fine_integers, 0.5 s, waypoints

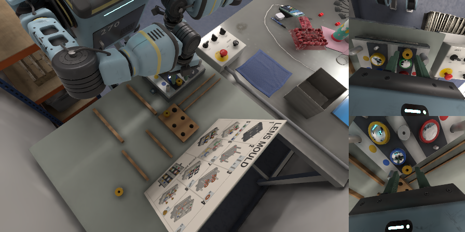R 456 17 96, 1 0 -100, 40 92 0, 43. L 314 107 95, 0 0 -100, 9 100 0, 41. Base. Camera 719 -326 712, -24 32 -92, 70 71 6
45612,1674,9591,6417,30664,-23,4326,31367,10692,9461,-1447,-31379,-32,4087,0,0,0

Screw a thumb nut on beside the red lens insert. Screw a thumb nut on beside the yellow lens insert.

47814,-6082,11591,-2541,31203,40,4391,34938,7193,11461,7339,-30548,-6,4424,-1,10,1
